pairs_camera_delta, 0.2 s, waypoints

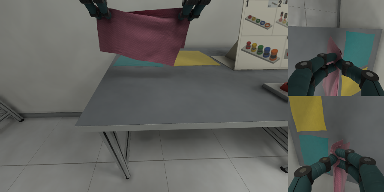R 101 -200 232, -1 42 91, 1 91 -42, 0, tips 0 -6 144, 12 7 146, -12 6 145. L -98 -202 231, 0 42 91, 0 -91 42, 0, tips 0 7 144, 12 -6 145, -12 -4 146. Base. Head 0 40. Camera 196, 0 -77 -64

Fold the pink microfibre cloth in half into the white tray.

R: position x=+0 y=+0 z=+0 thumb thumb_x=+0 thumb_y=+11 thumb_z=-5 index index_x=+0 index_y=-11 index_z=-4 middle middle_x=+0 middle_y=-6 middle_z=-3 | L: position x=+0 y=+0 z=+0 thumb thumb_x=+0 thumb_y=-11 thumb_z=-5 index index_x=+0 index_y=+7 index_z=-3 middle middle_x=+0 middle_y=+11 middle_z=-5 | base forward=+0 left=-2 turn_left=+0.0
